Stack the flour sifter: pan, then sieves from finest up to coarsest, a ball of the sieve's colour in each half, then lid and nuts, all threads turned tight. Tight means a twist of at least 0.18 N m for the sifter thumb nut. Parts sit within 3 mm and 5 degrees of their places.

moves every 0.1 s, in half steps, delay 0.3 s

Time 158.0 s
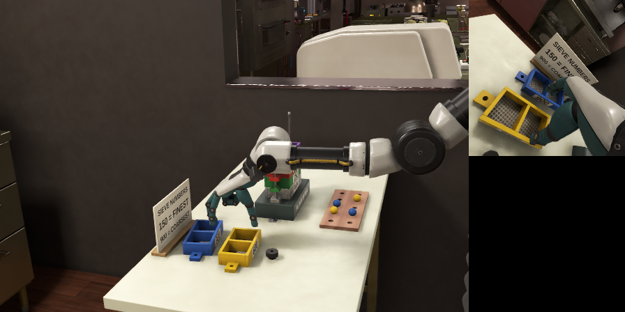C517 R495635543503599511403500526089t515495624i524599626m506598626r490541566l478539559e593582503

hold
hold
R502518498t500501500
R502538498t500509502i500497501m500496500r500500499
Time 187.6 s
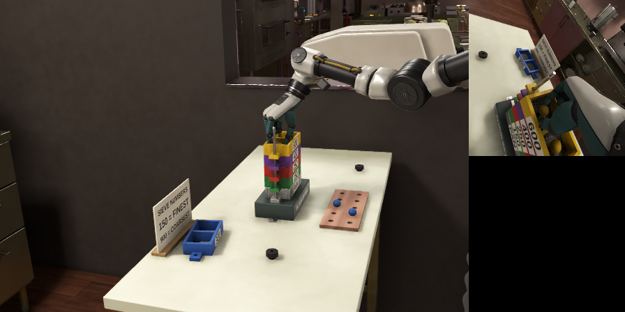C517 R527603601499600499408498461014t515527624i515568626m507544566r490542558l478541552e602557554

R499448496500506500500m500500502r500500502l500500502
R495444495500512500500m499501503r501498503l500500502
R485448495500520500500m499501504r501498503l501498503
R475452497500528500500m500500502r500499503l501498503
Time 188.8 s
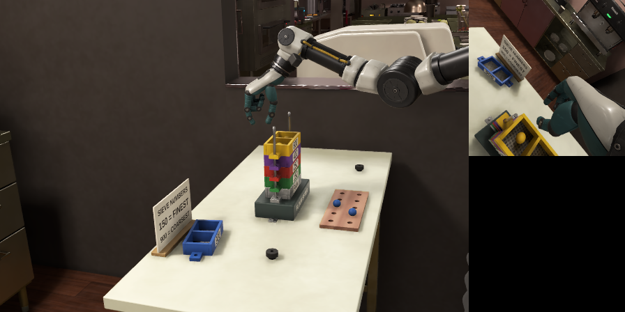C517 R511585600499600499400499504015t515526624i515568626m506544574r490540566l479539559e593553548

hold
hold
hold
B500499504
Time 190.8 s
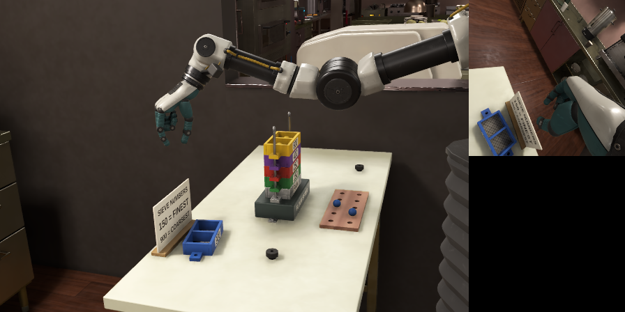C517 R461584555500600499405500468015t515526624i515568626m506544574r490540566l479539560e557551539

hold
hold
hold
hold
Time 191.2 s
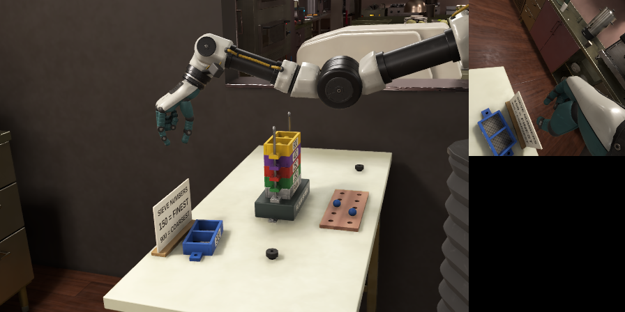C517 R461584556500600499405499468015t515526624i515568626m506544574r490540566l479539560e557550539

R509516496500504500500
R517542494500510500500
R525570494500518500500
R531586493500524500500
R535598490500528500500
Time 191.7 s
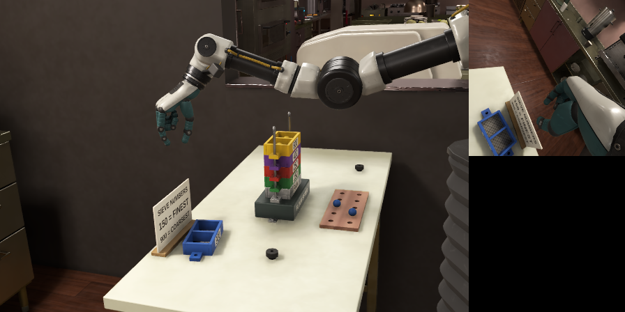C517 R462586555500600499405500470015t515526624i515568626m506544574r490540566l479539560e559555539

R534598488502532500500
R532600489502534500500
R531598491500532500500
R527598492500530500500
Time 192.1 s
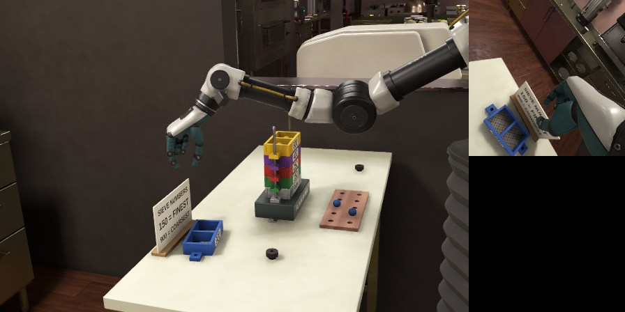C517 R468607554500600499401500490015t515526624i515568626m506544574r490540566l479539560e569570538

R523594495502526500500
R517576494502518500500
R511550495500512502500
R505522497
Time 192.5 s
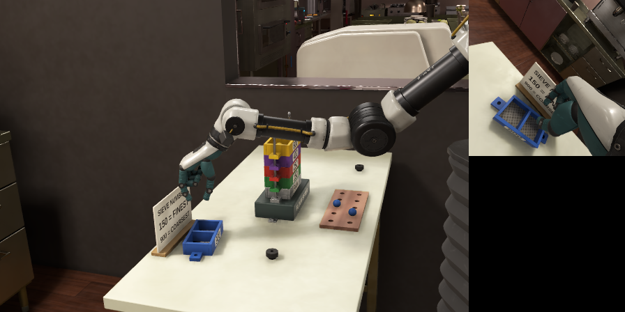C517 R473625553500600499400500509015t515526624i515568626m506544574r490540566l479539560e576580534

hold
hold
hold
hold
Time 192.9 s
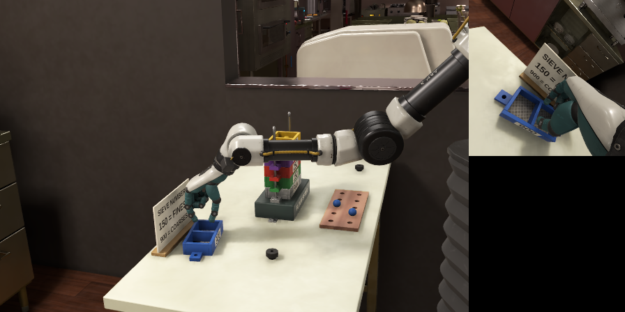C517 R475635553500600500401500516015t515526624i515568626m506544574r490540566l479539560e577581532

hold
R502496500
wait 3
Ri500502500m500500501
Rt500491502i500511502m499501512
Rt500478502i503523502m498510532
Rt500468499i505528500m498539547
Rt500471497i505525497m501560538
Ri506516497m502547518
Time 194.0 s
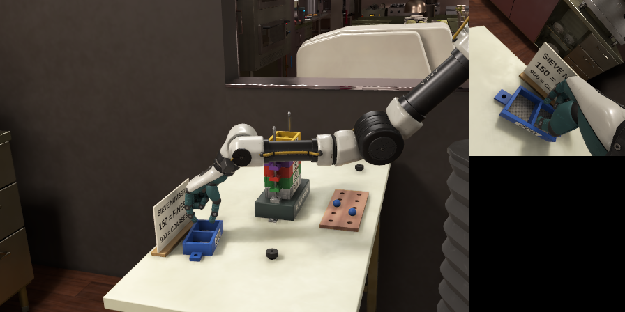C517 R475635553500600500401500516023t515521626i516575627m506543581r490540566l479539560e577581532

Rm502529502
hold
hold
hold
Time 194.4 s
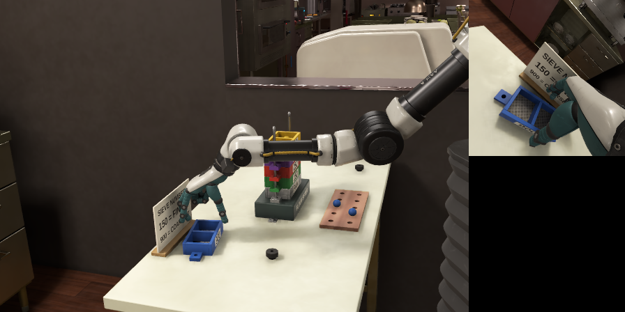C517 R475635553500600500401500516096t515489623i522604625m506599626r490540566l479539560e577581532

R500518500502500500500t500509501i500495500m500495500
R498538500502502498500
R500548498i500497500m500494500
R502538498t500505500m500494500
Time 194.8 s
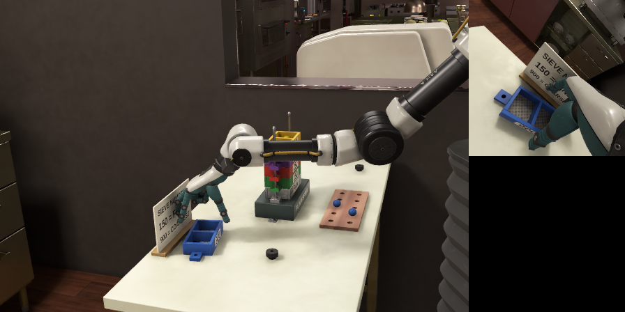C517 R474635553500600500401500516096t515488623i524604625m506606625r490540566l479539560e576581532

R503522497500500502500t500506500m500495500
Rt500506500m500494500
R504498499t500506500i500508498m500495500
Rt500506500m500495500
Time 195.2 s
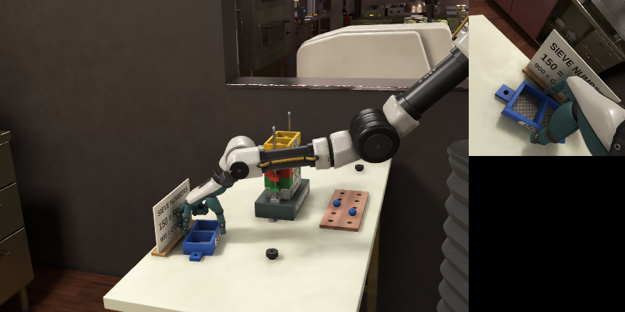C517 R474644553501600500401501517083t515499624i523595627m506598625r490540566l479539560e574579530

Rt500505500m500495500
Rt500501500m500495500
Rt500505500i500499500m500498500
Rt501518499i500492502m500492499r500500498l500500498
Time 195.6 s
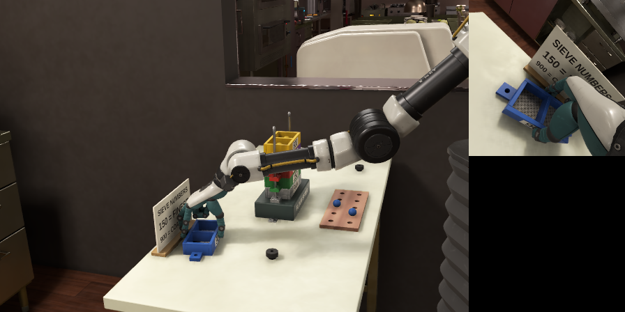C517 R474645553500600500401500517076t515505624i523602626m506592625r490540566l479539560e574579530

Rt502530496i500486503m500487498r500500497l501500497
Rt502532495i499486503m500483498
Rt501530494i499488501m500478497r500500497l501501497
Rt501530494m500477497r500500497
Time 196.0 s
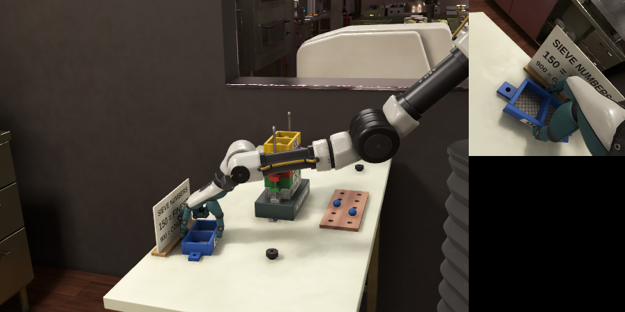C517 R474645553500600500401500517069t516511624i523596627m506593625r490540564l479539558e574579530

Ri500489501l500500498
R502484498i500491501r500500497l500500498
R503468497500502500500
R508440500500508500500t500531494r500501497l500501498
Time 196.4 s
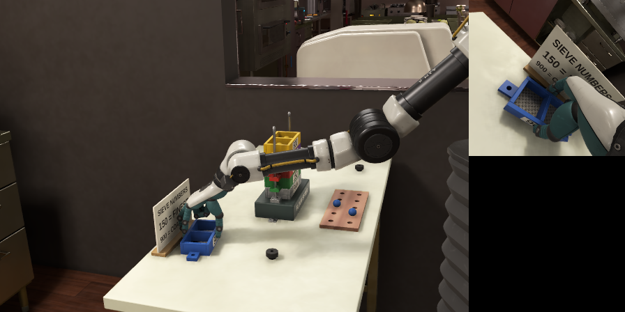C517 R474645553500600500401500517067t516511624i523593627m506592625r491540561l479540555e574579530

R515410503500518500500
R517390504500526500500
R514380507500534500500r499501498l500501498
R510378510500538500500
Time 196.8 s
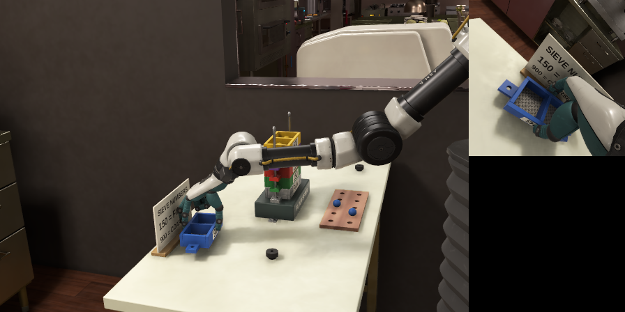C517 R475635553501600500403501523067t516511624i523593627m506592625r491541558l479541553e577582532

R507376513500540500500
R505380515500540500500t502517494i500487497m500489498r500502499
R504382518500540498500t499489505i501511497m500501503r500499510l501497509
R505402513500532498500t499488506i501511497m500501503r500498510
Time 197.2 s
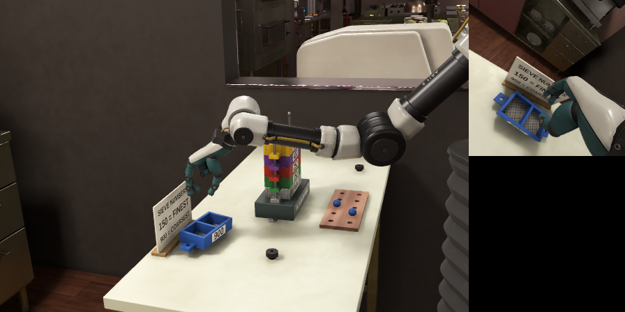C517 R477612555500600500411500546024t516539619i523585628m506571622r490542556l478542551e577581532

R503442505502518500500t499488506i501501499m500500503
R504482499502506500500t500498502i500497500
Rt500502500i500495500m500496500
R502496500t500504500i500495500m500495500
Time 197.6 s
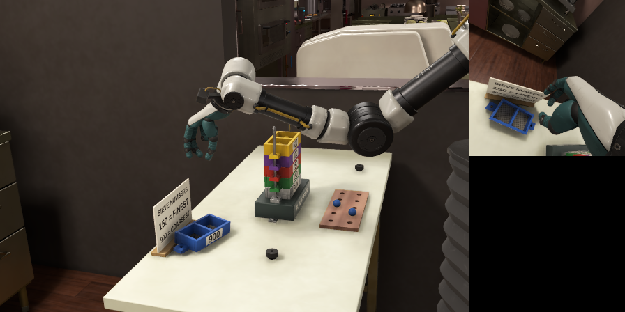C517 R478593558500600500423500564033t515531624i524590625m506570625r490540565l479539559e571575531

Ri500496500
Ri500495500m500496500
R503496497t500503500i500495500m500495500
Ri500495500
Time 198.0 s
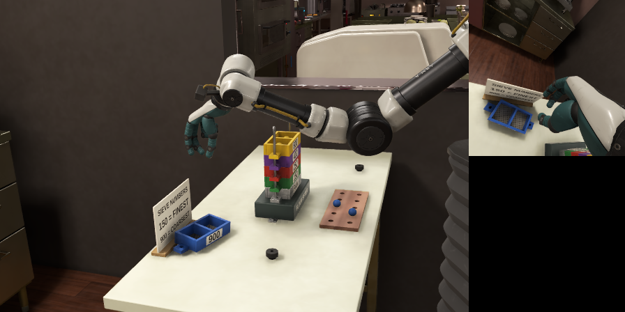C517 R478593559500600500424500565023t515535624i524582626m506564625r490540566l479539560e570575531

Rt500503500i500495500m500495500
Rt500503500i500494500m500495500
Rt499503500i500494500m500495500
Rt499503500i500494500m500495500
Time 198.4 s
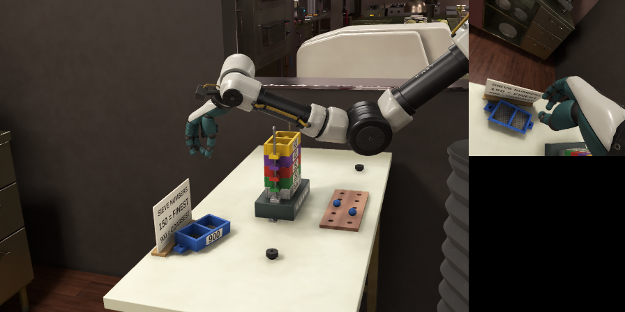C517 R478593558500600500424500565015t516537624i524576626m506559625r490540566l479539560e570575531

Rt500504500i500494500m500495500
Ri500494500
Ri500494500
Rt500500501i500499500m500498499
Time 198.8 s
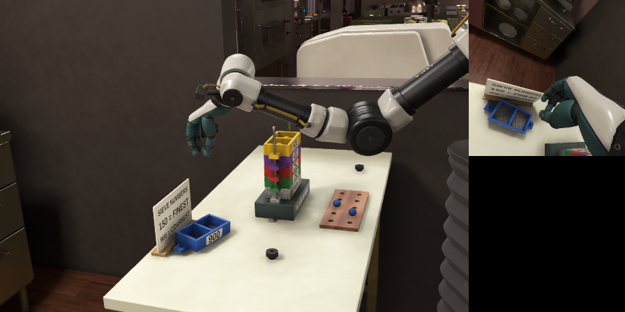C517 R478593558500600500424500565005t515541624i524569626m506553625r490540566l479539560e570575531

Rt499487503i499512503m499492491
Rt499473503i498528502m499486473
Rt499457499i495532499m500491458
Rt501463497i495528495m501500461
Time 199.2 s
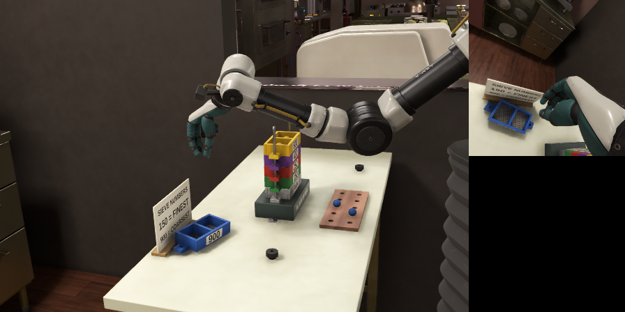C517 R478593558500600500424500565005t515539626i524568627m506549624r490540566l479539560e570575531

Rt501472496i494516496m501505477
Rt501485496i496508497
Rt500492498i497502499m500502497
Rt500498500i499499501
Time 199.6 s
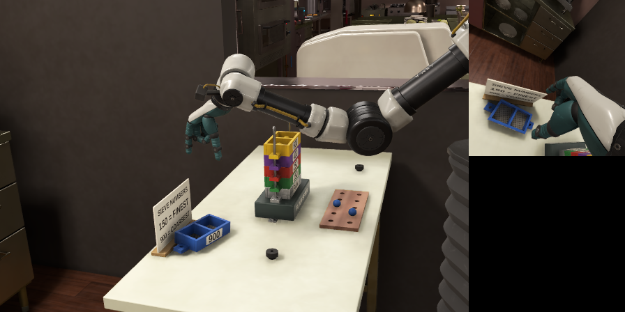C517 R478593558500600500424500565062t515496625i518604624m506542577r490540566l479539560e570575531

R510490508500496500500t500516501i499490501
R520478526500490500500t500516501i500488501
R535464546500480500500t500513500i500486500
R546454560500472498500t500511500i500488500
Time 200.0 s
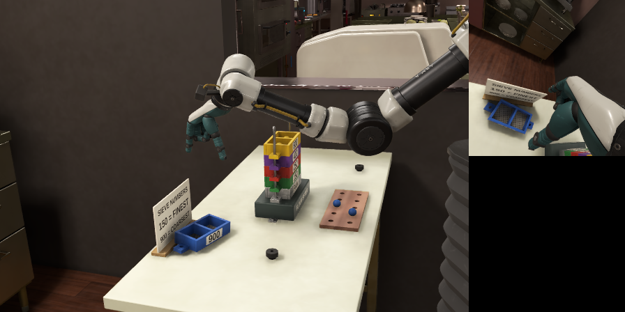C517 R478593559500600500423500564065t515492624i515601625m506544574r490540566l479539560e571575532

R550452567500466498500t500514500i500488500
R548452567500462498500t500514500i500487500
R547454563500460498500t500511500i500488500
R546454561499462496500t500509500i500489500
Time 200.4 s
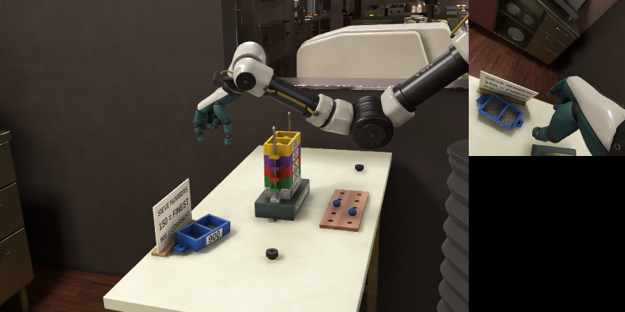C517 R486586570501600501413501550038t515511625i515584625m506544574r490540566l479539560e577574548

R546452561499464496500t500501500i500496500l500500499
R547450565500464498500t501512497i501486497m500500498r500500498l500501498
R543454558498470498500t500502499i500496499m500499500r500501500l500501500
R535462546498478498500t501513497i501487497m500500498r500500499l500500499
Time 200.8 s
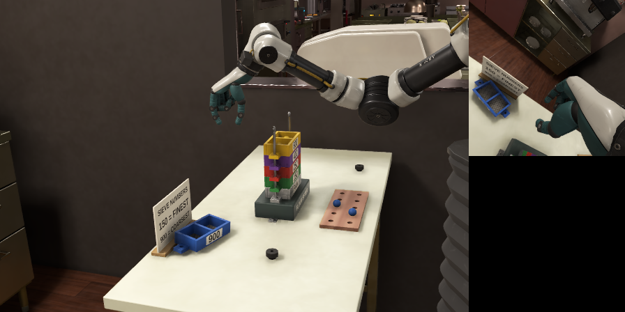C517 R495577584503600501403503525020t515522625i516571626m506544574r490540566l479539560e588564571

R520476526t499496501i499504501m500500501r500500501l500500501
R508488508500496500500t500507499i500493499m500500499r500500499l500500499
Rt499494502i499508502m500500502r500500501l500500501
hold
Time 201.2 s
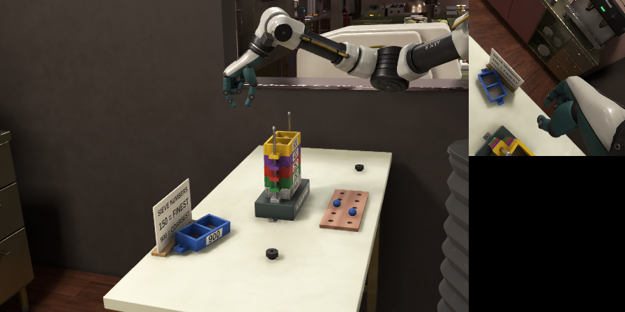C517 R502570594504600501400504509006t516531622i516561623m506544573r490540565l479539559e599550585

Ri499507501
hold
hold
B503504497
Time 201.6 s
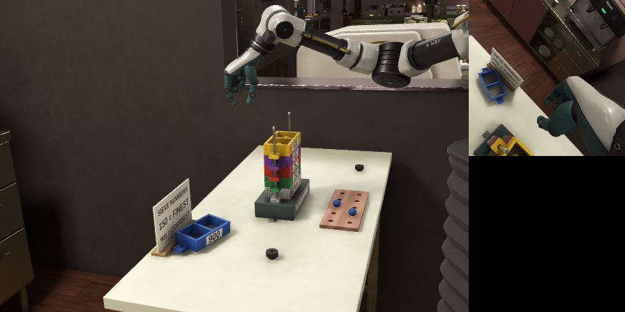C517 R502570594504600501400504508015t515526624i515568625m506544574r490540566l478539560e599550585

B510514490
R501496494 B520526480
B528536473
B532541469
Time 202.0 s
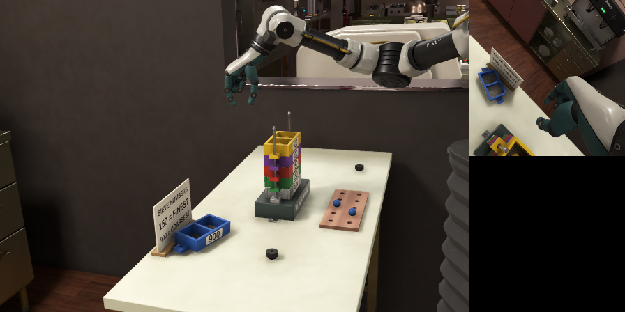C517 R503570594504600501401504510016t515525624i515568625m506544574r490540566l478539560e599550583

B531541469
B527536473
B520526480
B511514489
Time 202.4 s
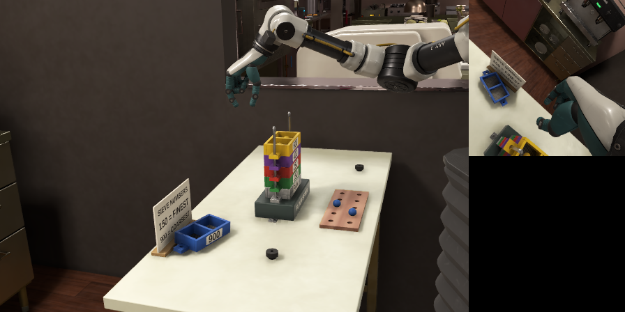C517 R503570585504600501402504518016t515525624i515568625m506544574r490540566l478539560e599550568

hold
hold
hold
hold
